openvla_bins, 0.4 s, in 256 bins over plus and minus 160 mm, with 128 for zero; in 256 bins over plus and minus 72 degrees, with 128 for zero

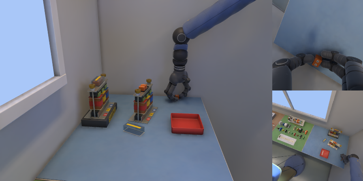R 240 46 1245, 3 89 45, -91 21 -35, 17, tips 0 -21 159, 15 19 160, -15 19 160. Base. Camera 1322, -1 -94 -34

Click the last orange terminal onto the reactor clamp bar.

128 128 128 128 128 128 11 128 133 125 128 124 125 128 123 125 128 128 128
